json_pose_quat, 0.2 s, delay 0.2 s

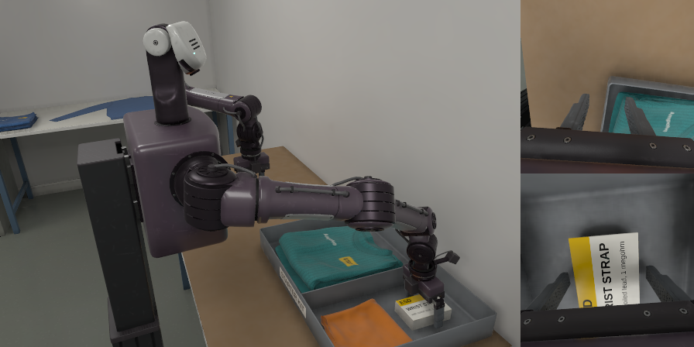R 628 -207 827, 14 -1 -99, -5 -100 0, 110. L 335 315 1023, 0 0 -100, 100 0 0, 51. Base. Camera -68 -902 1645, 31 86 -40, 93 -35 -5
{"right": {"position": [0.628, -0.207, 0.827], "rotation": [0.003, 0.997, -0.027, 0.070], "gripper": 0.110}, "left": {"position": [0.335, 0.315, 1.023], "rotation": [0.000, 0.705, 0.709, 0.000], "gripper": 0.051}, "base": [0.000, 0.000, 0.000]}

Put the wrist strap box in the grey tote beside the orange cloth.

{"right": {"position": [0.626, -0.207, 0.857], "rotation": [0.003, 0.997, -0.022, 0.069]}, "left": {"position": [0.335, 0.315, 1.022]}}
